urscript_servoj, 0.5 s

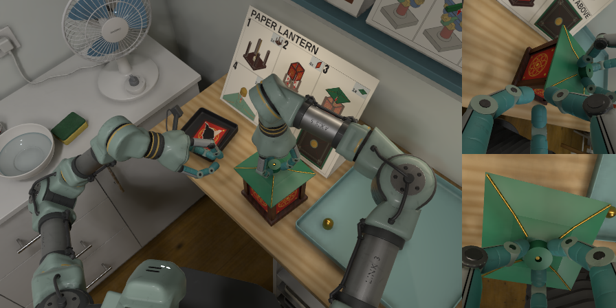R joints 108 19 -91 89 -114 118 -6, 505 -59 159, 0 -2 -100, -81 -59 1, 23, tips 0 -20 145, 17 9 146, -17 10 145. L joints 62 41 -37 123 -127 96 -22, 488 85 166, 35 -68 -64, 29 -57 77, 14, tips 0 15 146, 13 -7 146, -13 -7 147. Torso joints 261. Base. Camera -32 -168 1033, 52 21 -83, 26 -96 -8
servoj([1.8786, 0.3280, -1.5831, 1.5447, -1.9917, 2.0671, -0.0961]) # right
rq_move(213) # right
set_thumb([0.000, -0.020, 0.145]) # right
set_index([0.017, 0.009, 0.146]) # right
set_middle([-0.017, 0.010, 0.145]) # right
servoj([1.0901, 0.7074, -0.6413, 2.1529, -2.2213, 1.6718, -0.3755]) # left
rq_move(231) # left
set_thumb([0.000, 0.015, 0.146]) # left
set_index([0.013, -0.007, 0.146]) # left
set_middle([-0.013, -0.007, 0.147]) # left
set_torso([0.261])
set_base([0.000, 0.000, 0.0000])

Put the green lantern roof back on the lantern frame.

servoj([1.8546, 0.3318, -1.5860, 1.5586, -2.0025, 2.0478, -0.0785]) # right
rq_move(239) # right
set_thumb([-0.001, -0.005, 0.138]) # right
set_index([0.003, 0.000, 0.138]) # right
set_middle([-0.002, -0.002, 0.136]) # right
rq_move(230) # left
set_thumb([0.000, 0.015, 0.147]) # left
set_index([0.013, -0.007, 0.147]) # left
set_middle([-0.013, -0.008, 0.147]) # left
